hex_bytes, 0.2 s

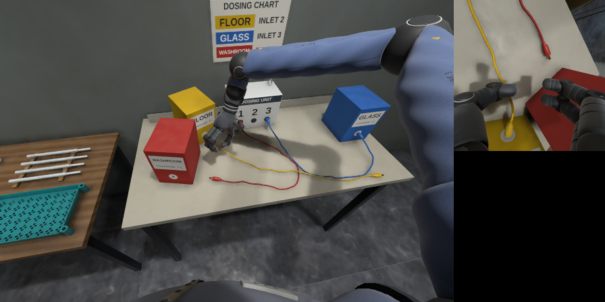R -41 598 549, -29 91 -31, -64 -42 -64, 43, tips 0 -33 159, 15 32 160, -15 32 160. Base. Head 0 48. Camera 685, 0 75 66, 100 0 0

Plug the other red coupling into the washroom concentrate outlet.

8FC89C88C92F8586B8B83800800800800800800800800800800800800800800
